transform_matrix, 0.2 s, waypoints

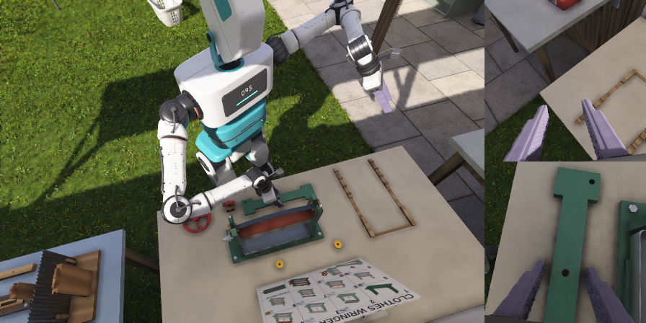R 373 -55 18, 18 33 -93, 88 -47 0, 60. L 482 401 347, 54 30 -79, 50 -87 0, 49. Base. Camera 656 -399 1017, -46 30 -84, 66 75 -9
right matrix: 0.440 0.880 0.177 0.373 0.817 -0.475 0.327 -0.055 0.371 0.001 -0.928 0.018; gripper: 0.060
left matrix: 0.681 0.497 0.539 0.482 0.393 -0.868 0.304 0.401 0.618 0.005 -0.786 0.347; gripper: 0.049
base: 0.000 0.000 0.000

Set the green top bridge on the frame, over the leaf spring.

right matrix: 0.437 0.881 0.180 0.373 0.813 -0.473 0.340 -0.055 0.385 -0.002 -0.923 0.017
left matrix: 0.687 0.488 0.539 0.482 0.382 -0.873 0.303 0.401 0.618 -0.002 -0.786 0.347
base: 0.000 0.000 0.001
